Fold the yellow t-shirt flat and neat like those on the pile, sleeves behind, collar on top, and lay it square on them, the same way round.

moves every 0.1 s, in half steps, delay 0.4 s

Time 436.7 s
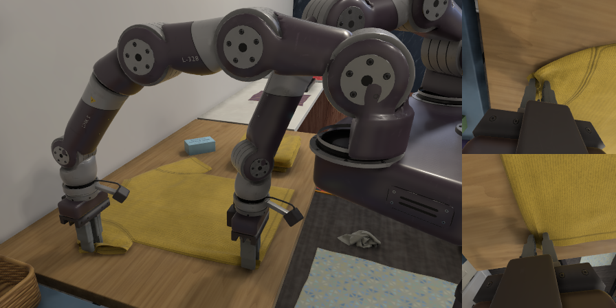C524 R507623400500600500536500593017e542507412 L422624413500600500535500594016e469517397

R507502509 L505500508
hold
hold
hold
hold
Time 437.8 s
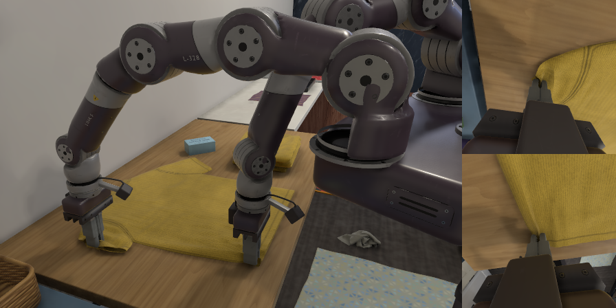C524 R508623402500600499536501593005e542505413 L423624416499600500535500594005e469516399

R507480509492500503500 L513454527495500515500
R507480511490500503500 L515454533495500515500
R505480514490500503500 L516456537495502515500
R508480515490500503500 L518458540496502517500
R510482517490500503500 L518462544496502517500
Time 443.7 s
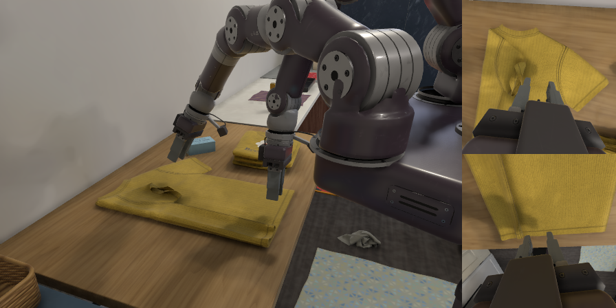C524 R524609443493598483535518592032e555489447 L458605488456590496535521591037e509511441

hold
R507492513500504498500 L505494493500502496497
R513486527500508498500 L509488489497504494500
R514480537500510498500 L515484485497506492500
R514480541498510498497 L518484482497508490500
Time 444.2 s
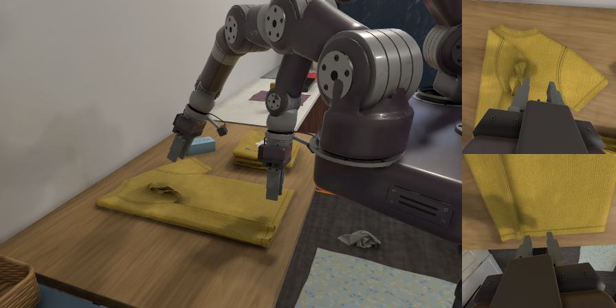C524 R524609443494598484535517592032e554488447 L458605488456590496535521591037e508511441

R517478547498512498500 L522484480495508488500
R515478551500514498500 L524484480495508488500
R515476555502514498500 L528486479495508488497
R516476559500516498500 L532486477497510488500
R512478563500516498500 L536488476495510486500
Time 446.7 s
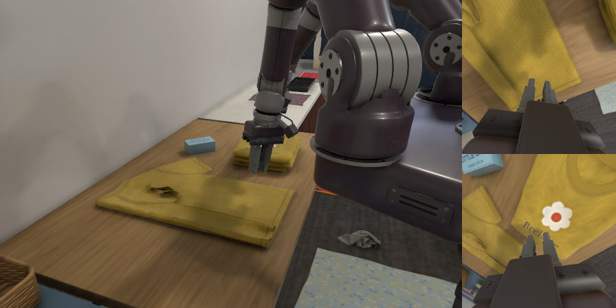C524 R522598524474596493587527541019e568493490 L518602461488599498590512542019e530481434

hold
R498498496 L502500496
hold
hold
hold
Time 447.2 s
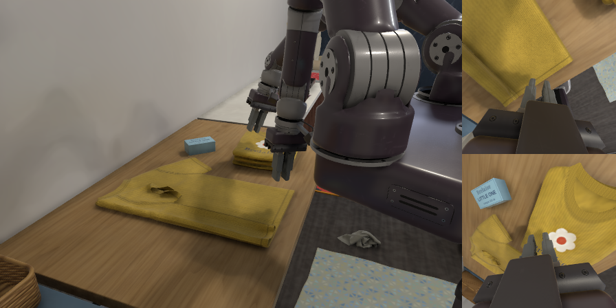C524 R516599537468595498590531530016e567501495 L530605456491600497594509532016e538482434

hold
hold
R500496496 L500498496
R497496494
hold
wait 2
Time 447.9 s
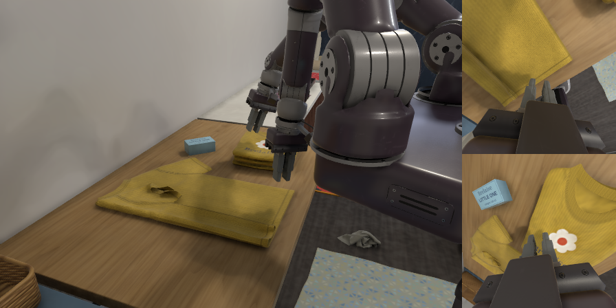C524 R516599537468595499590531530016e567501494 L531605456492600497594509532016e538482434

B500499502
B500498509
B500495520
B500492532
B501489542
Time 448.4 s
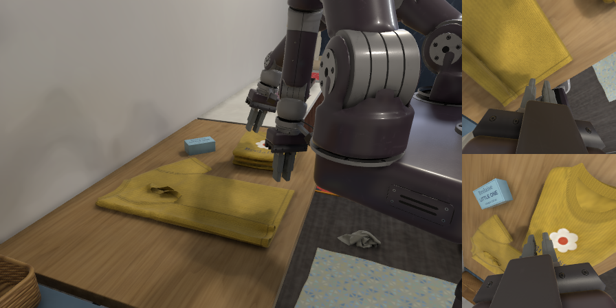C524 R515599536468595499590531530016e567501494 L530605456492600497594509532016e538482434

L502500498 B501487551
B501485559
B501483566
B502481573
R502498498 B502480577
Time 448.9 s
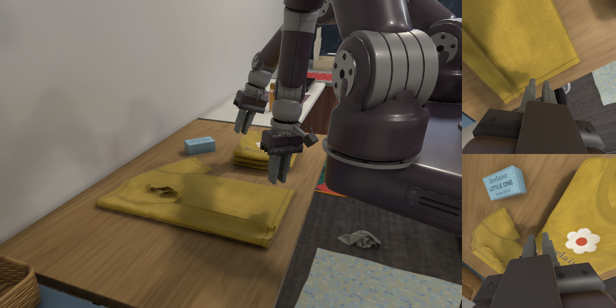C524 R503599531468595495587531539016e560501494 L527605452492600496590509542016e536482432

B502480581
B501480582
B502480582
B502479581
B502479579
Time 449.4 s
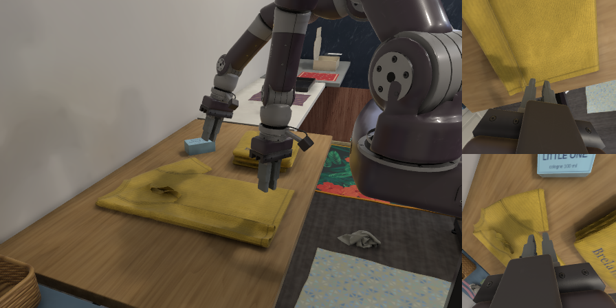C524 R477599512471595487574531560016e542501492 L520605442494600494577509563016e534482425

B501481574
B501483569
B501485562
B501487553
B501489544
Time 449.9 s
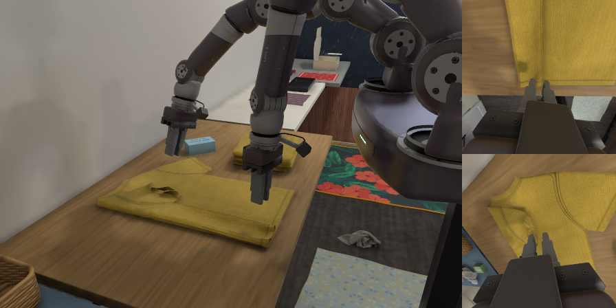C524 R454599483476595479553531579016e522501482 L515605429495600493555509583016e534482417

B500491535
B500493525
B500496513
hold
hold
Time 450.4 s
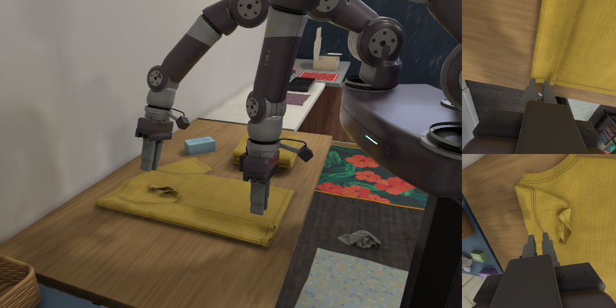C524 R443599460480595475536531588016e509501472 L514605419497600492537509592016e535482410

hold
R502508498 L504506500
R502518500500500498500 L506516501
R500526500 L506522501498500502500
R498530500502500498500 L504526502498500502500
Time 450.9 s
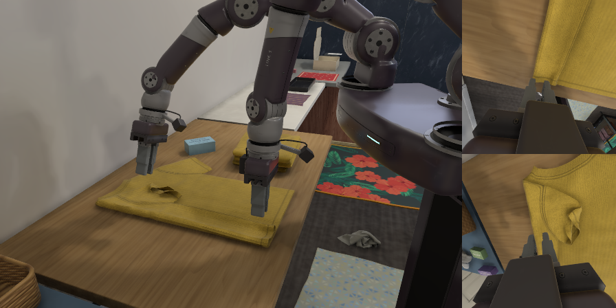C524 R442599456481595474533531589016e507501470 L514605417497600492534509594016e535482409

R500536500502500498500 L506528501498502502500
R500538498502500498500 L506530501498502502500
R500538498500500498500 L508532501
R500536500500500498500 L508532499498500500500
R498536500502500498500 L508530499496500500500
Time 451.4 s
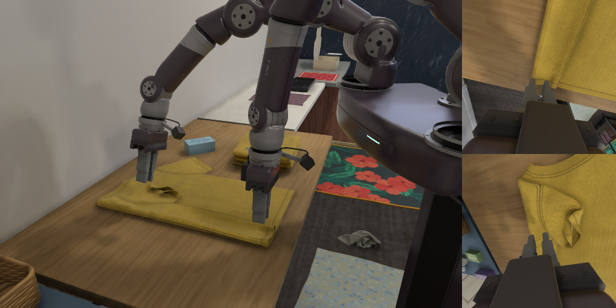C524 R441605456483595475533530589016e506506470 L515611418497599491534510593016e535486411

R500534500502500498497 L508526499496500502497
R500528498 L506522501
R502522500500500498500 L506518501
R503512508 L507510505
R508502515502500500500 L505502510
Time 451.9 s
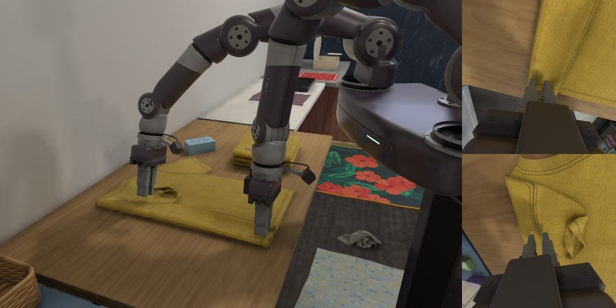C524 R441616456486596475534528590016e504517470 L516619418496599488535513593016e535494414

R510498519502500500500 L505498514
R510496521 L507498513
R510498521502498498500 L507500513
R510498521 L507500513
R510498519 L507498511
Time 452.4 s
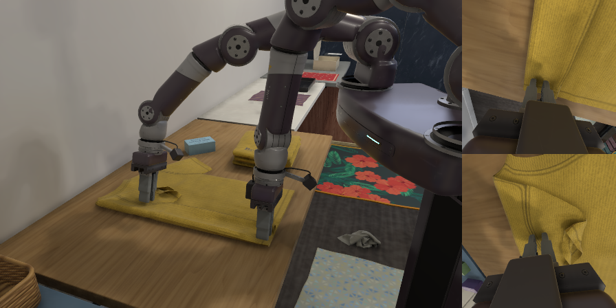C524 R441620459487596476534527590013e503522470 L517622420495599487535514593013e536498415

R510496519502500500500 L509498511
R510498519 L509500511
R512498519502500498500 L507500513
R512498519 L507498513
R510498519502500498500 L507498511
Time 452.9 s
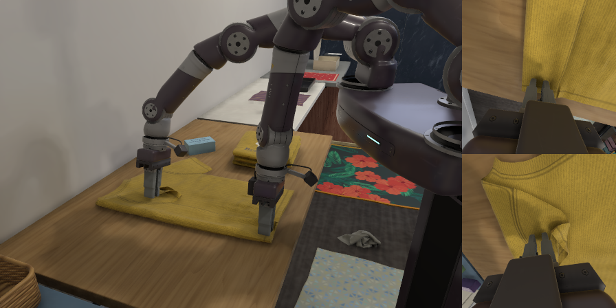C524 R443620464488596476534526590013e503521473 L519622424495599487535514593013e537498418

R510498521 L507498511
R510496521 L507500511
R510496519502500500500 L507500513
R510498519502500498500 L507500513
R510500519502500498500 L507498511
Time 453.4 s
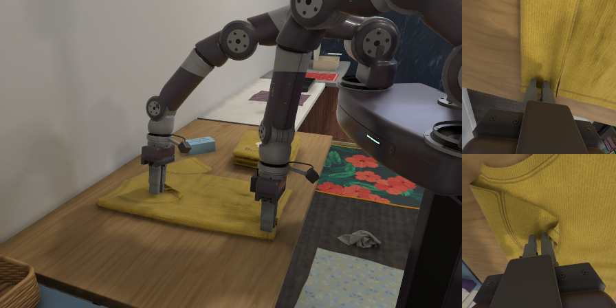C524 R445620470490597478534524591013e504520476 L520622427495599487535514593013e538498420

R510500521 L507498511
R510498519502500500500 L507498513
R510498519502500498500 L507500513
R510498519 L507500511
R510498519 L507498511
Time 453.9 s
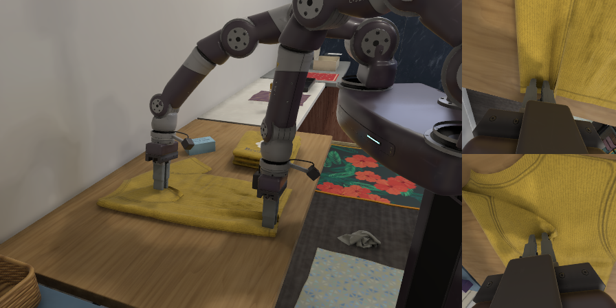C524 R447620476491597479534523591013e504519479 L522622431495599487535514593013e540499423

R510498519502500500500 L507498513
R510496521 L507498513
R510492525504500498500 L508494517502500500500
R511486529506500497505 L510486523504500498505
R513478535508500497500 L513478529504502498500
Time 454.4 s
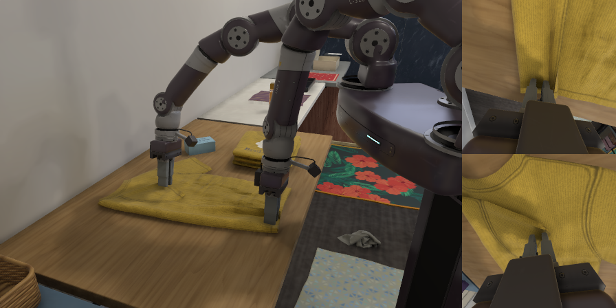C524 R450620481492598479535522591013e505518482 L523622435495599487535514593013e541499425

R516472539508500497504 L513474533506502497504
R516470545508500497500 L516472539
R516474543510500497500 L516474539504500500500
R511484527 L510484525
R505492510 L505494508
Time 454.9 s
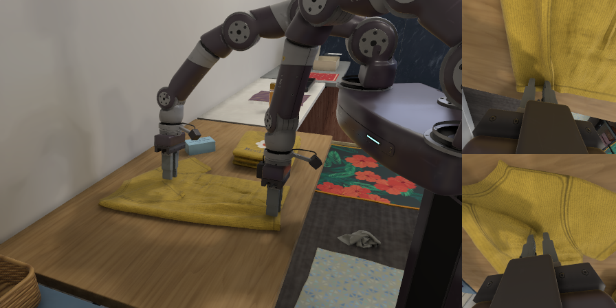C524 R452617489494598484535517592023e506515486 L525619441496599489536511593021e543498427

hold
hold
hold
hold
L501496492502500500500
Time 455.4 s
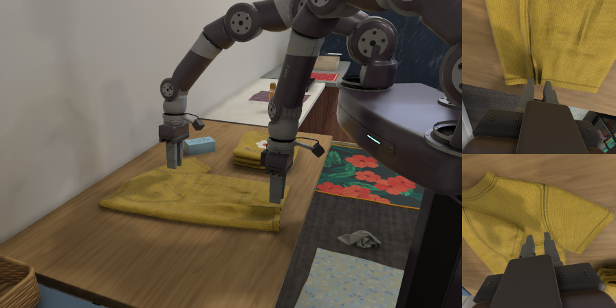C524 R455613497495599488535512593022e507510489 L527616448496600492536509593021e547494430

L498496484504500498497
L496496478504500498500
L494496475504500500500
L493496471504500500500
L493496471506500497495
L495496468506500497500
